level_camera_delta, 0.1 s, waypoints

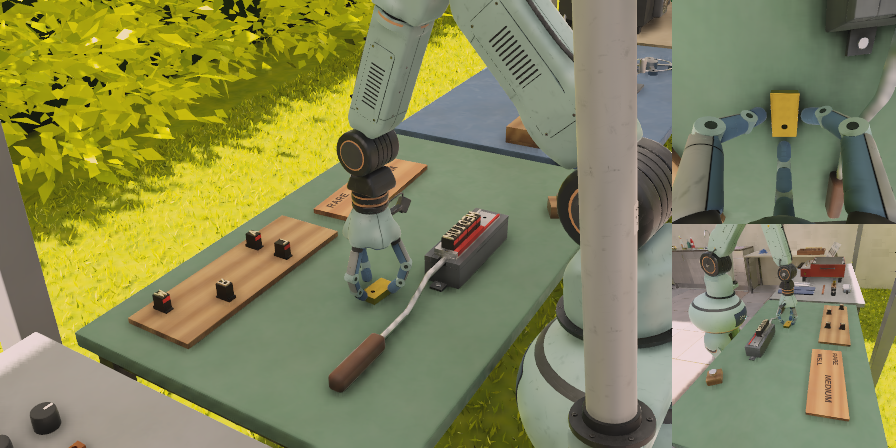R 26 719 1104, 1 100 0, 34 -1 -94, 46, tips 0 -31 146, 27 16 146, -27 16 146. Base. Camera 745, -3 48 88, 100 5 0

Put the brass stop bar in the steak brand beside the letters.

R500508500500498501474t500508499i493495499m507496499 B500501500
